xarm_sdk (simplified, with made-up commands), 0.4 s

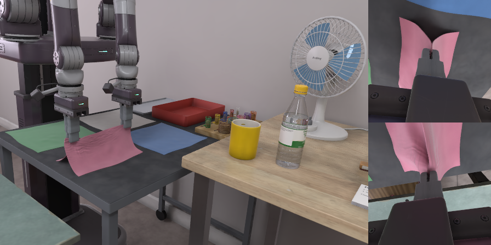R 396 -226 92, 0 0 -100, 100 -1 0, 2. L 399 -27 92, 1 -1 -100, 100 -2 1, 2. Base. Camera 1158 -701 421, -58 76 -30, 78 62 7
right.set_servo_cartesian([396.3, -226.4, 91.9, -180.0, -0.2, 89.7])
right.set_gripper_position(22)
left.set_servo_cartesian([398.7, -27.3, 91.9, 179.5, 0.4, 89.0])
left.set_gripper_position(22)
base.move(0.0, 0.0, 0.0)

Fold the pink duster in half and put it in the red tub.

right.set_servo_cartesian([394.8, -226.3, 143.5, -179.7, -0.3, 89.6])
right.set_gripper_position(5)
left.set_servo_cartesian([398.5, -27.6, 144.0, 179.7, 0.3, 89.0])
left.set_gripper_position(0)
base.move(0.1, -0.1, 0.0)
